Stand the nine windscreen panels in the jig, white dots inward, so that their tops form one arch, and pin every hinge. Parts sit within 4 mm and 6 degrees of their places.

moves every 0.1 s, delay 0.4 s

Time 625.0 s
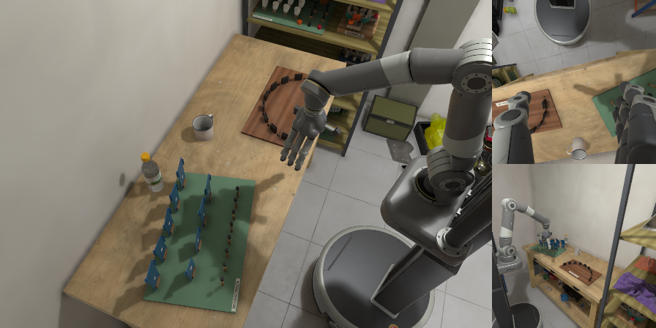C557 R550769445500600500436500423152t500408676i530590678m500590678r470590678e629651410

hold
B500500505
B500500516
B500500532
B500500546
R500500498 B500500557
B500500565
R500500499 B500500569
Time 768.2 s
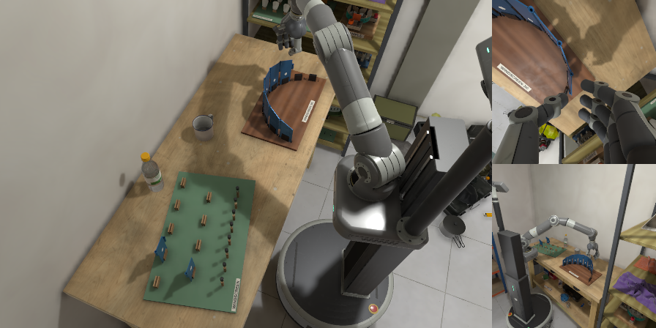C557 R545773582493599512460486591021t500477676i530521678m500521678r470521678e563687477

R473491454500494500500
R473499452500493500500
R474504452499493499500
R473507452499493499500
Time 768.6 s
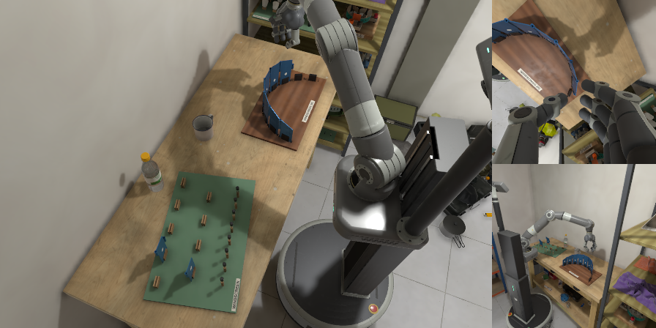C557 R537758567492599511454486588022t500476676i530521678m500521678r470521678e561675464

R472508453499494500500
R473508453499494500500
R474507453499493500500
R474507452499493500500
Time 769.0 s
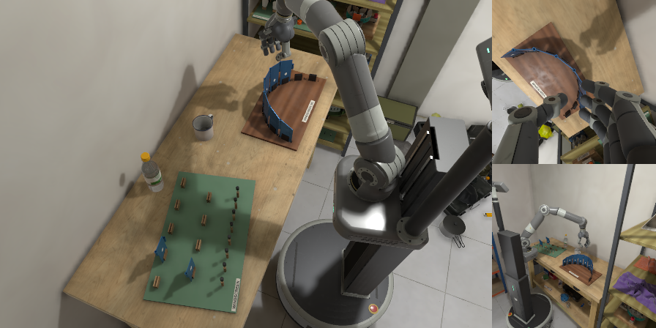C557 R525759546491599511445486582022t500476676i530521678m500521678r470521678e561665448

R473507452500494499500
R473508453500494499500
R473508453499494500500
R474507453499493500500
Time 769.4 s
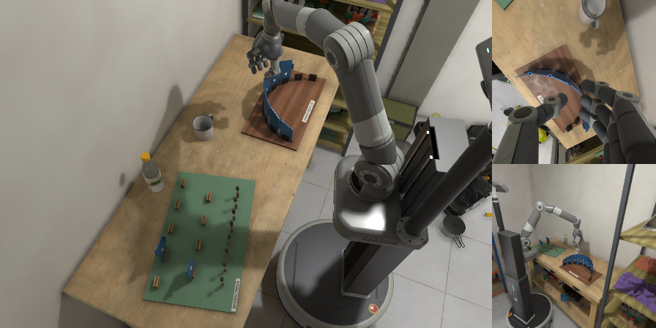C557 R513763525490599509437486576022t500476676i530521678m500521678r470521678e563659436

R474507453500493500500
R474507453500494500500
R473508453499494500500
R473507453499493500500
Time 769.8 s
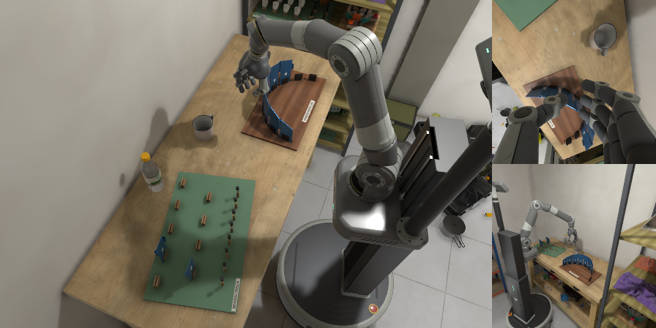C557 R501766504490599509430487570022t500476676i530521678m500521678r470521678e564656427

R474507453500493500500
R474507453500494500500
R473508453500494500500
R473508453500493500500
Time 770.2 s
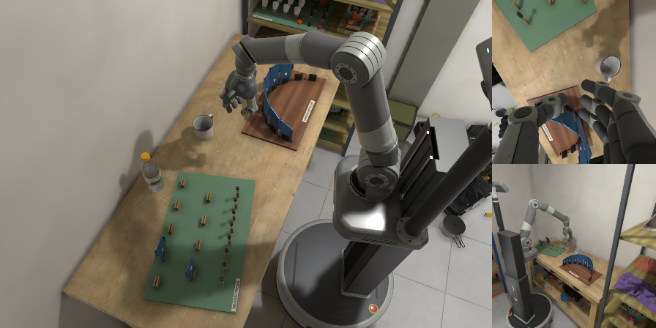C557 R489769482489599507423487562022t500476676i530521678m500521678r470521678e564655421

R473507453499493500500
R474507453499493500500
R474508453500494500500
R473508453500494500500
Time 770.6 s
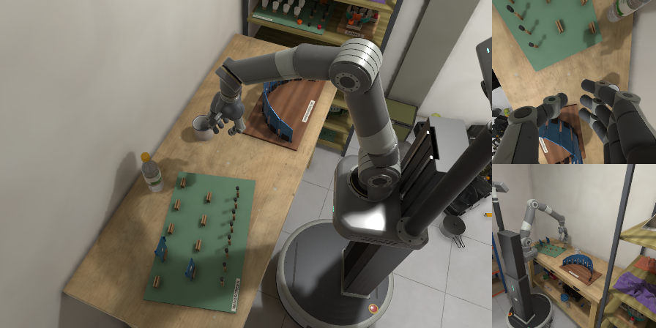C557 R477773461489599507417487554022t500476676i530521678m500521678r470521678e561656416

R473507453500493500500
R474507453500493501500
R474507453500494501500
R473507453499494500500e482512482
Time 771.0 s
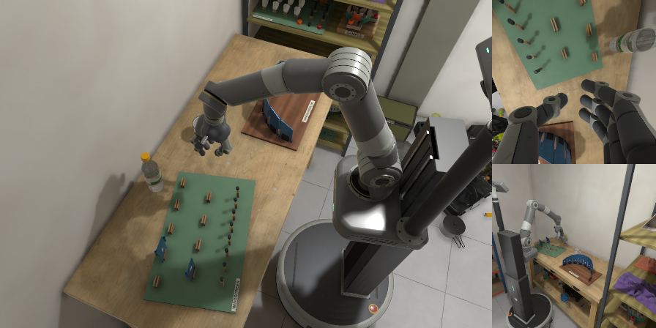C557 R465776440489599506412488546022t500476676i530521678m500521678r470521678e554658410

R473508453499493500500e481513482
R473508453500493500500
R474507453500494501500
R474508454500494501500
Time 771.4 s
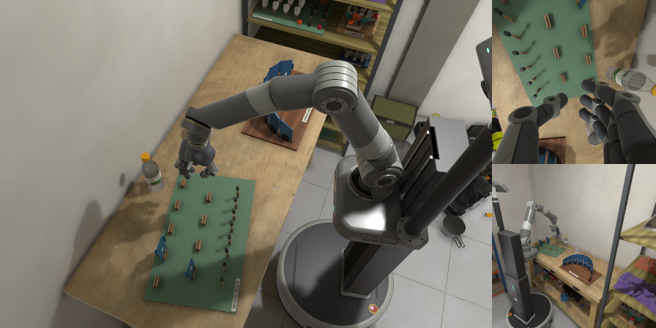C557 R453779419488599504408488537022t500476676i530521678m500521678r470521678e547663403

R474508453500493500500
R473509453500493500500
R474510454500494501500
R476512456499494501500
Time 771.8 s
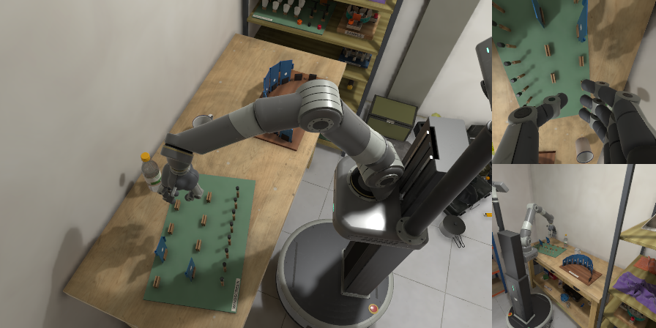C557 R441783398488599504405488527022t500476676i530521678m500521678r470521678e538670396

R480513464499495501500
R484514474500497501500
R490512484500498501500
R496510492
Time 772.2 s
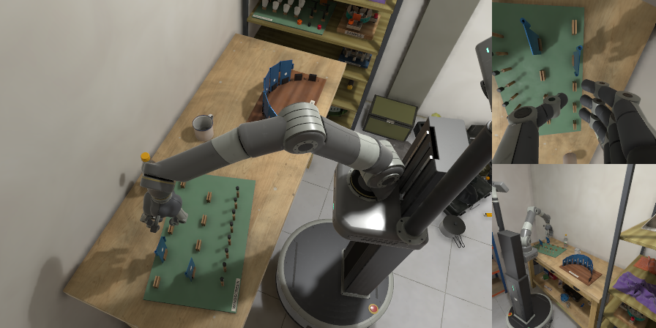C557 R429788377488599502402488517022t500476676i530521678m500521678r470521678e528681388

R499505498
hold
hold
R502513501t500503500i500496500m500496500r500495500
